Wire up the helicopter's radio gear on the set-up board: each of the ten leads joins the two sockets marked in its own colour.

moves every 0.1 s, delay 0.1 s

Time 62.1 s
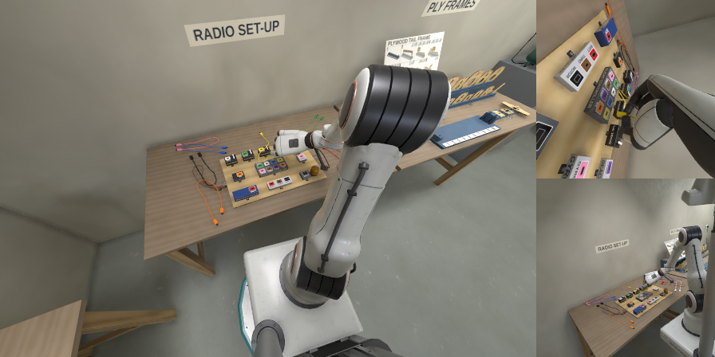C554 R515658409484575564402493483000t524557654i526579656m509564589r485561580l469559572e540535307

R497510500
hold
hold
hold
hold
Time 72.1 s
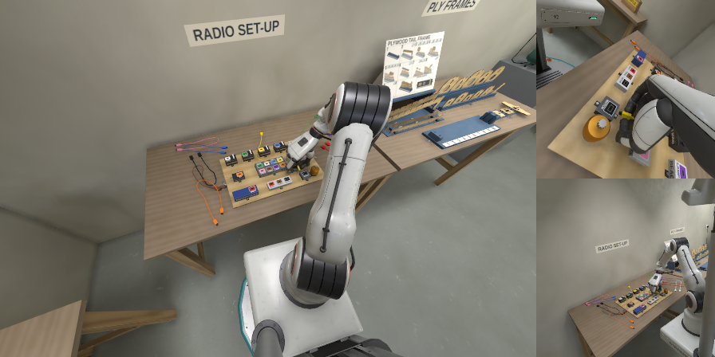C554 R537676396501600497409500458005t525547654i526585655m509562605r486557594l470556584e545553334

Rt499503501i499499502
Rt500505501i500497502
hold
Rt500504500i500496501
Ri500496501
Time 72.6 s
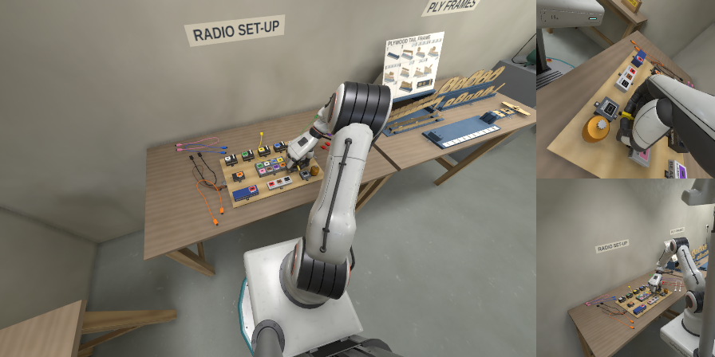C554 R537676396501600497409500458000t524551654i526583656m509562605r486557594l470556584e545553334

Rt500502500i500496501
Rt500498500i500501501
Rt500501499i500499500m499500499r500501499l501500499
Rt501504497i501496498m500500495r500500496l501500496
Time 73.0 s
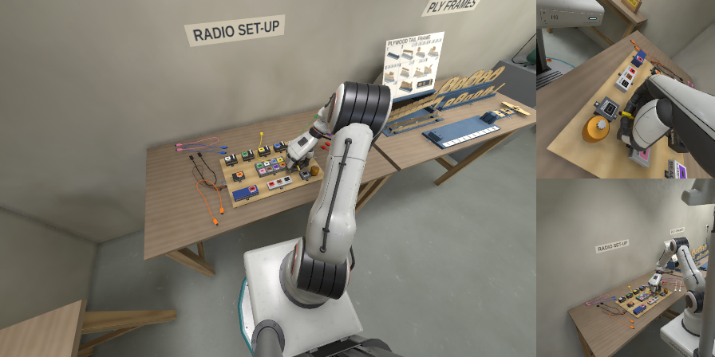C554 R537676396501600497409500458000t524552654i526580655m509562605r486557594l470556584e545553334

Rt501507497i501494498r500500496
R500501499i501494498m500500495r500500496l501501496
R500498499m500500496r500500496l501501496
R500495499t501506498m500500496r500500496
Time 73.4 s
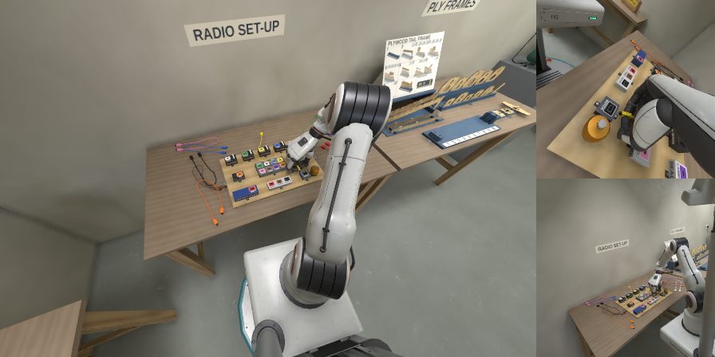C554 R537676396501600497409500458000t524554653i527578655m509562599r486557589l470556580e545553334

R500490499t501507498m500500496r500501496l500501497
R500485499i501494498m500500496r500501496l500501497
R500480499m500500496r500501496l500501497
R500478499t501507497m500500496r499501496l500501497
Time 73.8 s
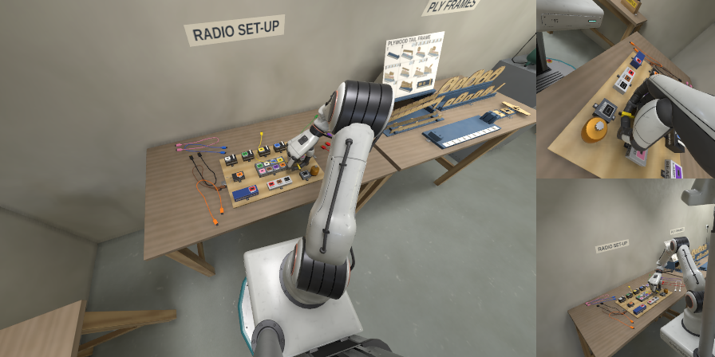C554 R537673396501600497409500458000t524554654i526579655m509562594r486557584l470558576e545551333

R500479499
R500483499m500501497r499502498l500501498
hold
R500498500
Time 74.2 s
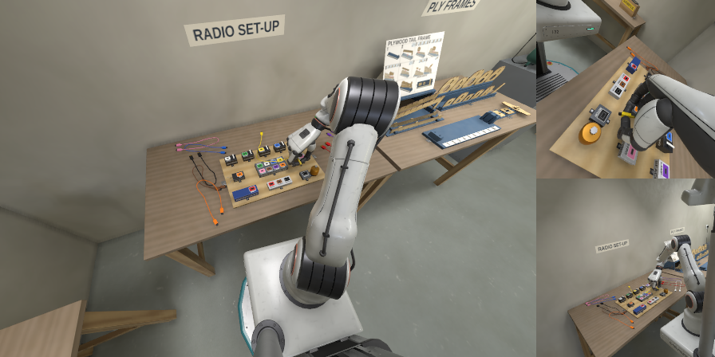C554 R537663396501600497409500458000t524554654i527578656m509563590r486559580l469559572e544548329

Rm500501500r500502499
R500499499
hold
hold
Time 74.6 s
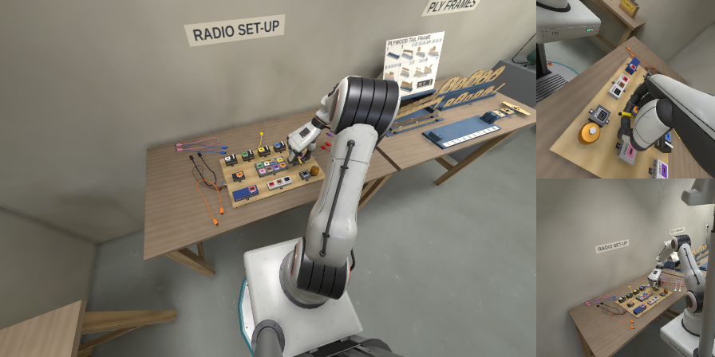C554 R537663396501600497409500458000t524554654i527578656m509564589r486561579l469559572e544548329

R501499498
hold
hold
hold
R500488500499500499500
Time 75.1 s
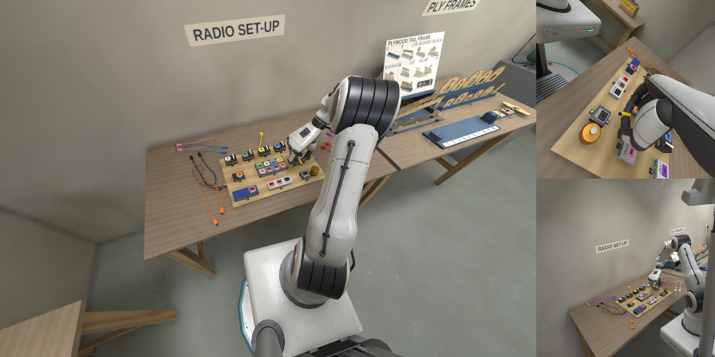C554 R537663395501600497409500458000t524554654i527578656m509564589r486561579l469559572e544548329

R502477501498500499500
R506473506496501498500
R510476510492503497500
R511486512490503496500
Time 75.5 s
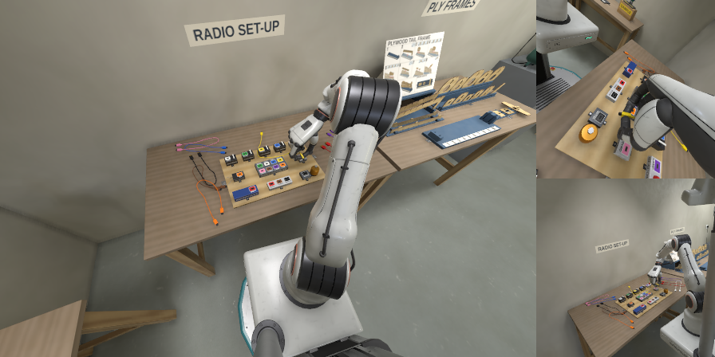C554 R540653398504599490408500460000t524554654i526578656m509564589r486561579l469559572e544549330

R512496513490503496500
R511506513491503496500
R511514511491503496500
R508524509493502497500
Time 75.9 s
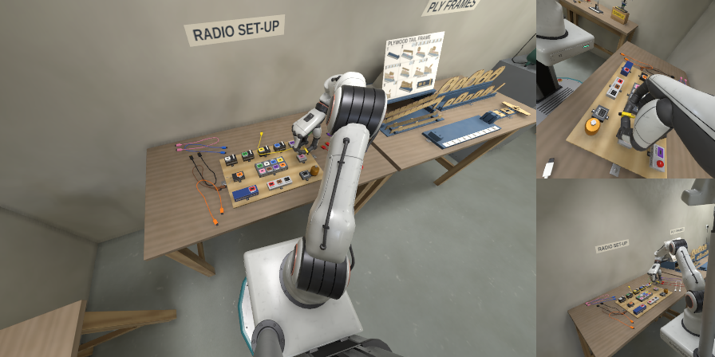C554 R545655403509597476407499464000t524554654i526578656m509564589r486561579l469559572e547559340

R506530506496501498500
R504528502498500498500
R502520500
R499510499
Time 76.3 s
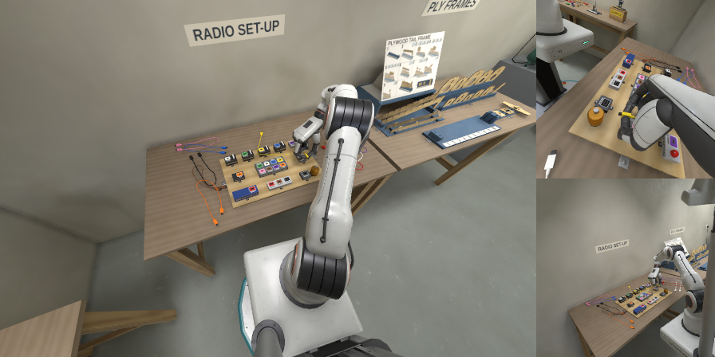C554 R547665404511595471406500465000t524554654i526578656m509564589r486561579l469559572e548567346

R499503499501500500500
hold
hold
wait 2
R500505499
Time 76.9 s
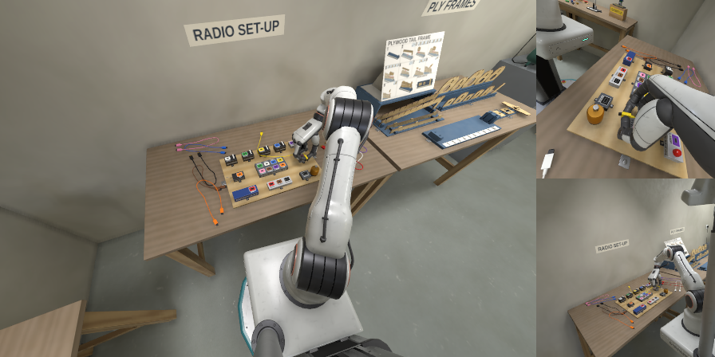C554 R547667405511595471406500465000t524554654i526578656m509564589r486561579l469559572e548568346

R500510499t502506498
R500511499i501495498
R500508499
R499506500
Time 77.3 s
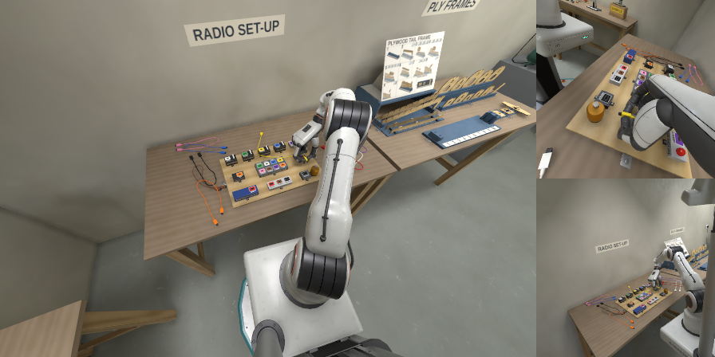C554 R547671405511595471406500465000t524554654i527578656m509564589r486561579l469559572e548569347

R499504501t501505498
R499503501
R499503501
R499503501
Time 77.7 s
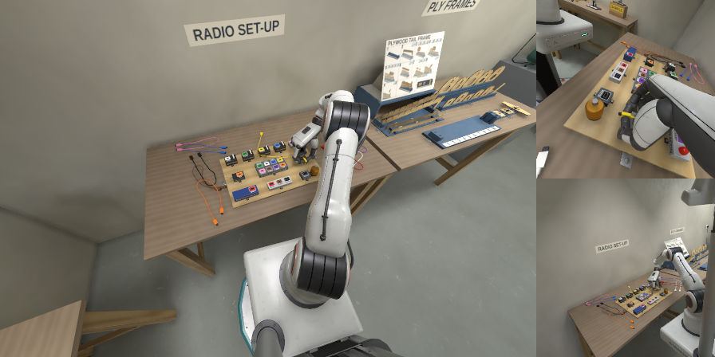C554 R546673405511595471406500465000t524554654i527579656m509564589r486561579l469559572e548571348

R500503500
R500503499
hold
hold
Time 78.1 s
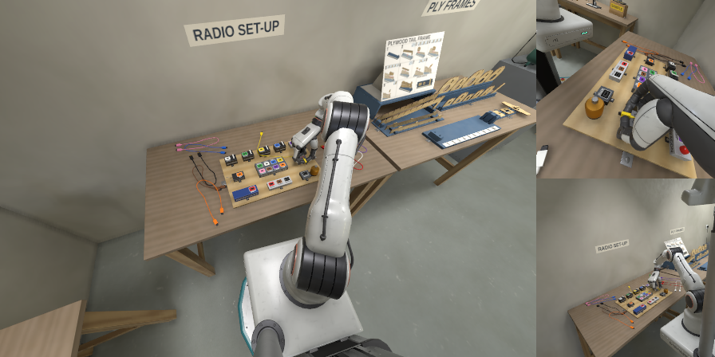C554 R546675405511595472406500465000t525554654i527579656m509564589r486561579l469559572e548571349

R499501499
hold
hold
hold
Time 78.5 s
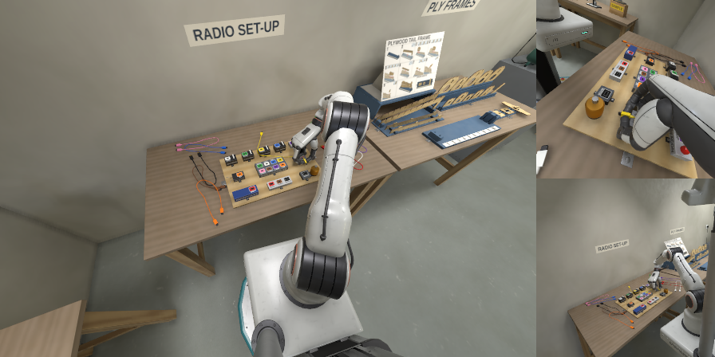C554 R546675405511595472406500465000t525554654i527579656m509564589r486561579l469559572e548571349

hold
hold
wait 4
R500500498t500511495i501490495m500500502r500500502l501499502
R500498498t502519490i503483490m500499502
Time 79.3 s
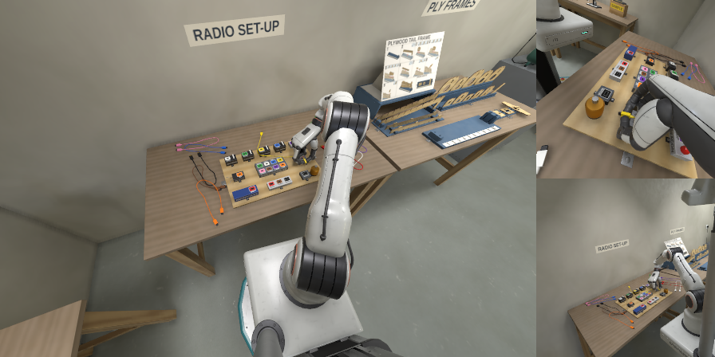C554 R546675405511595472406500465000t525554654i527579656m509564589r486561579l469559572e548571349

R500495498t503522488i504480488m500500501r500500501l500500501
R500488496t503522488i504480488m500500499r499501499
R501481495l500501499
R501476495503501501500r500501498
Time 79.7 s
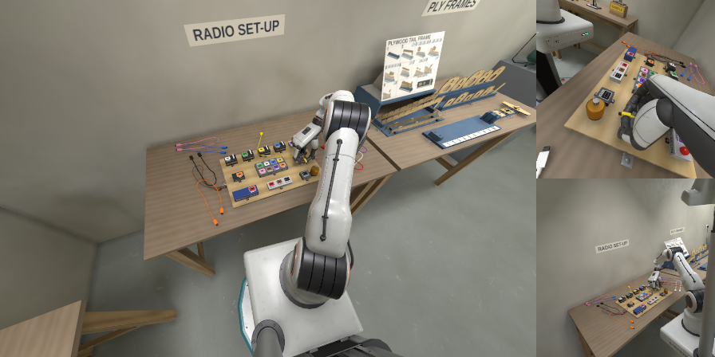C554 R547672404511595472406500465000t524555654i526578656m509564590r486561581l469559573e548570347

R500475497505504504500
R500476497508511511500
R501481497511518517500
R502486497512522520500
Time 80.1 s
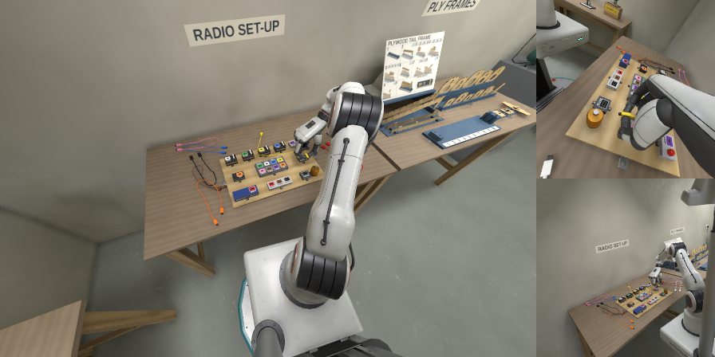C554 R546661404497598481403493476000t524555654i527578656m509563590r486561580l469559572e552558337

R501489497512523520500
R499492497511523517500
R498493496509523515500
R497495496508523514500
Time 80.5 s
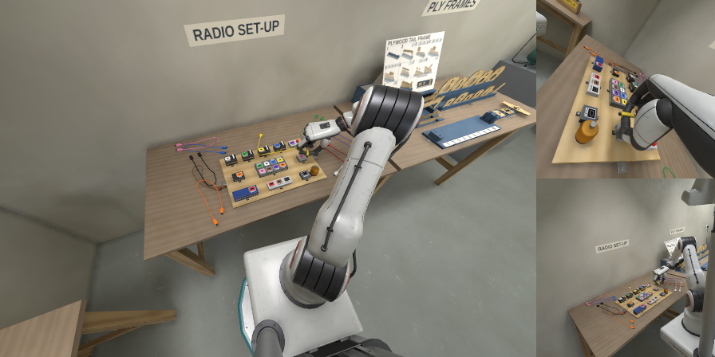C554 R544657404468595504405468506000t524555654i527578656m509563590r486561579l469559572e558550326

R496496497509523512500
R495496497508522509500
R495496497507521508500
R495497497506521506500
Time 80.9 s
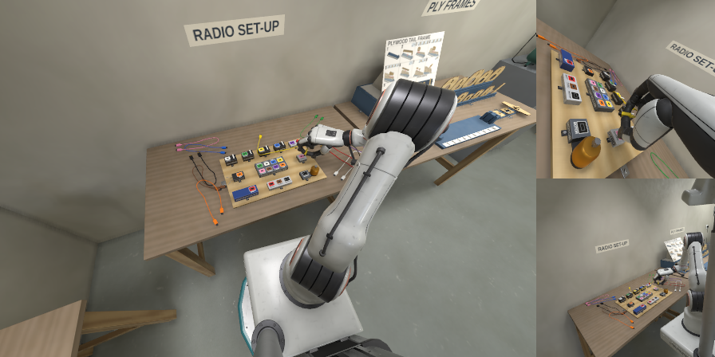C554 R542655405459588525417453529000t524555654i527578656m509563590r486561579l469559572e558545318

R493498497506521504500
R491497497506521501500
R491497498505521499500
R490497499505520497500
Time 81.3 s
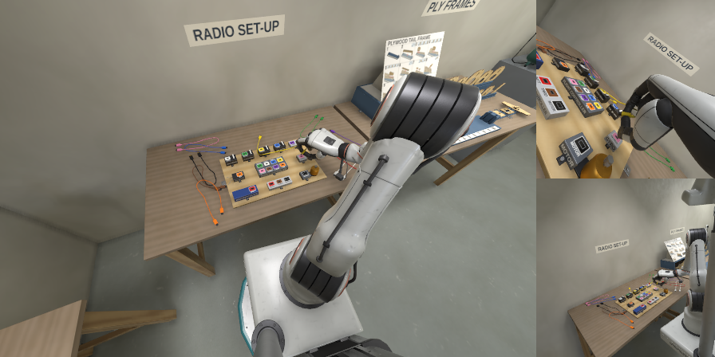C554 R540653405467581548435444551000t524555654i527578656m509563590r486561579l469559572e551537307

R488498500505519495500
R487499506506515490500
R486501514506510486500
R486503520502509486500
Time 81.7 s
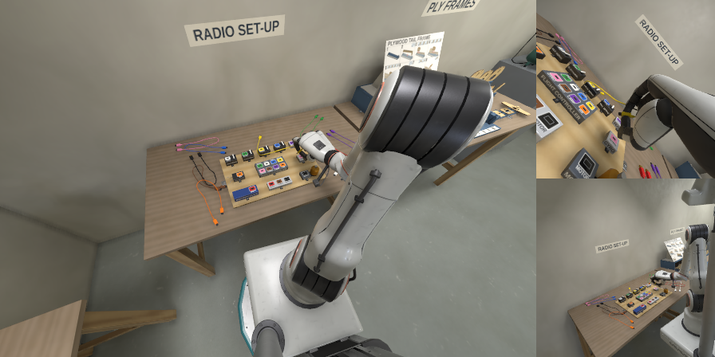C554 R537653407487580559444445562000t524555654i527578656m509563590r486561579l469559572e544533301

R487503521498512488500
R488500516496514492500
R489498508495515496500
R491497503495514499500
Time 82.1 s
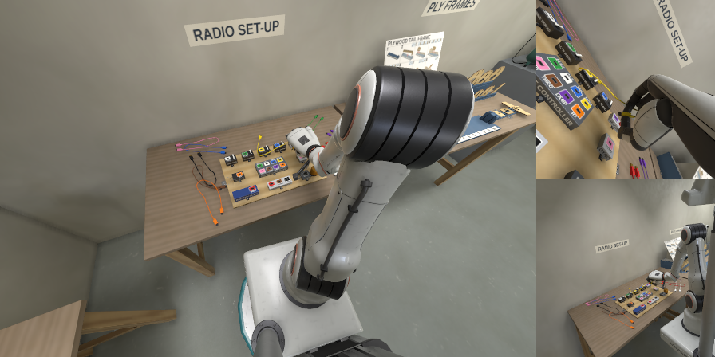C554 R533655415513582556450457575000t524555654i527578656m509563590r486561579l469559572e534531296

R491497502496512500500
R492497501498510499500
R492498500499508498500
R491499499500506497500
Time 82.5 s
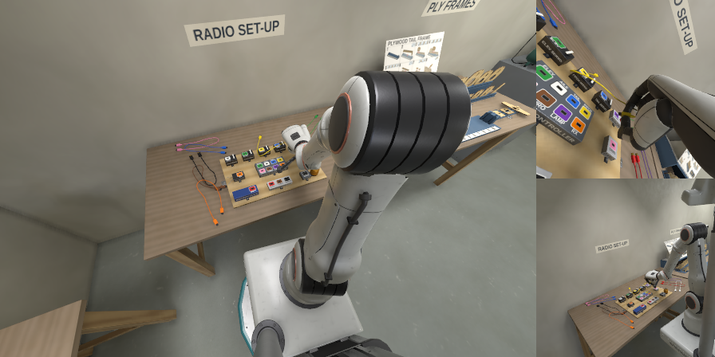C554 R530655415523585548464462585000t524555654i527578656m509563590r486561579l469559572e531530293

R491499499500505496500
R491500498500505494500
R491500498501504493500
R491501496501503490500
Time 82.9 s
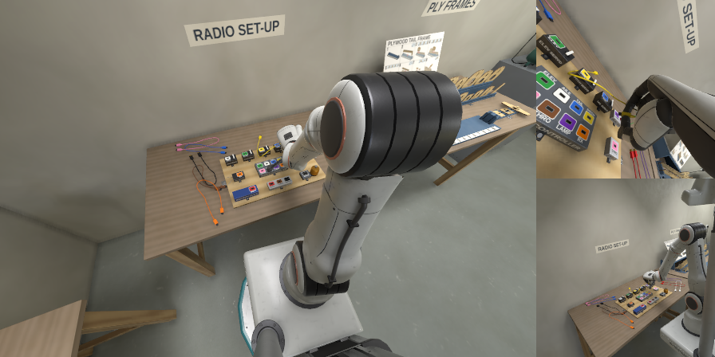C554 R526655415533583545468465588000t524555654i527578656m509563590r486561579l469559572e528530294

R491501494500502488500
R490502492500501484500
R489502490499499480500
R488504488496498478500
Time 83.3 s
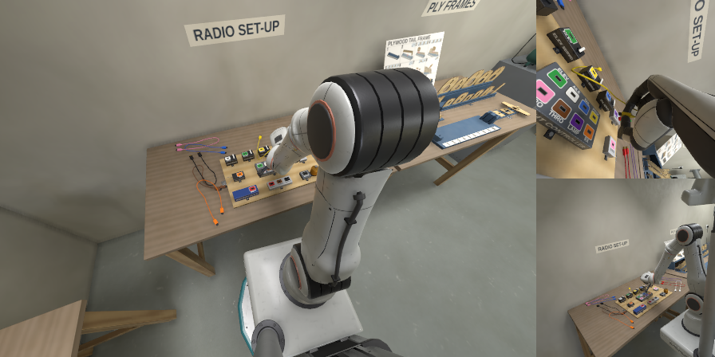C554 R523655412548576545464470589000t524555654i527578656m509563590r486561579l469559572e525531295

R489506490494499478500
R491508495492501483500
R492511500492504489500
R494513501493503494500
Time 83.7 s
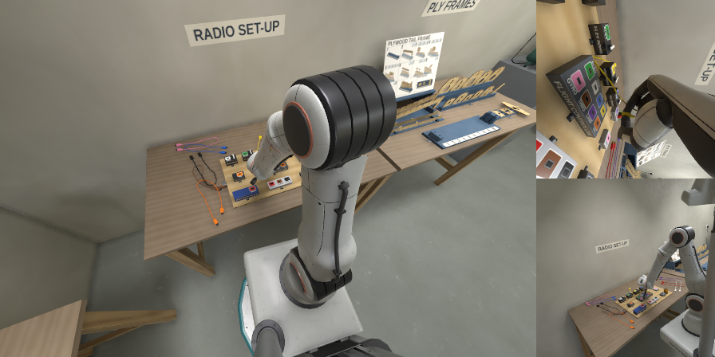C554 R519657408570560538458492590000t524555654i527578656m509563590r486561579l469559572e517534302

R497515501495501497500
R500509500
hold
hold
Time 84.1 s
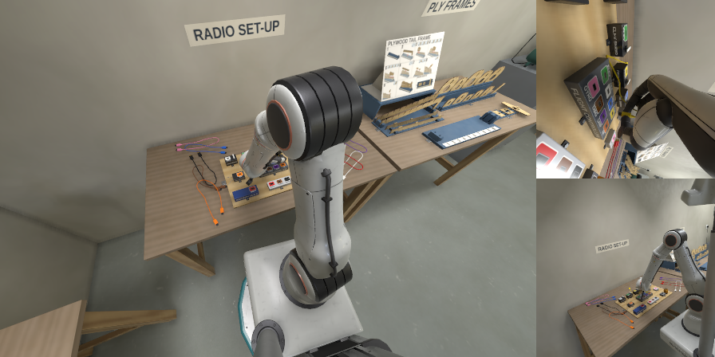C554 R518662408574559533459499591000t524555654i527578656m509563590r486561579l469559572e515535306

hold
R501499499500500500500
R500502498503502498500
R500508497509505494500
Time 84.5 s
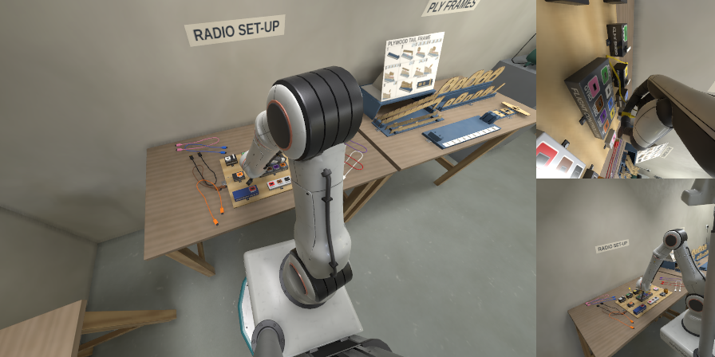C554 R518662408574559533459499591000t524555654i527578656m509563590r486561579l469559572e515535306

R500510497510505493500
R500506498
R501503498
R501504499
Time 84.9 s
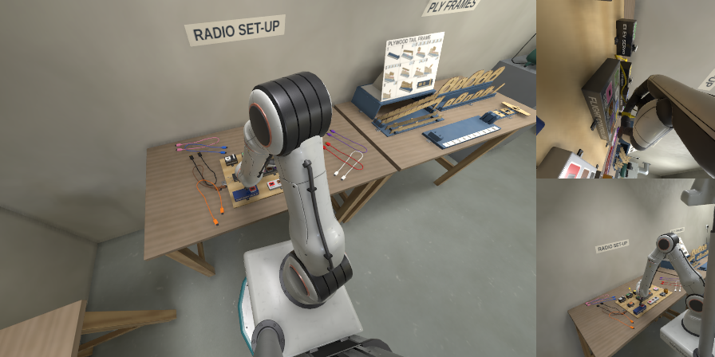C554 R519665407579550535464492593000t524555654i527578656m509563590r486561579l469559572e508540313

R501504499
hold
hold
R500500499
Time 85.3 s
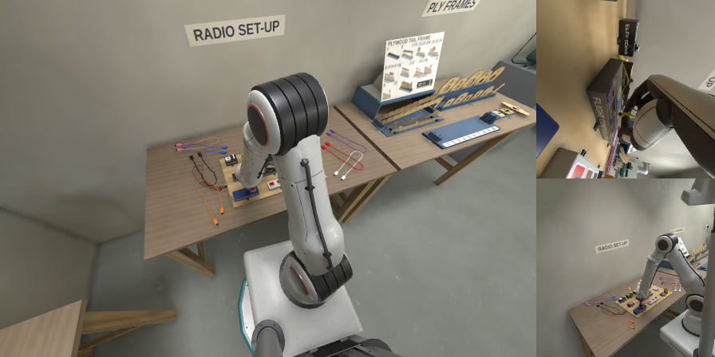C554 R518666407579550535464492593000t523556654i527578656m509563590r486561579l469559572e508541314

R500498498
R500495498
R500493499
R501491500
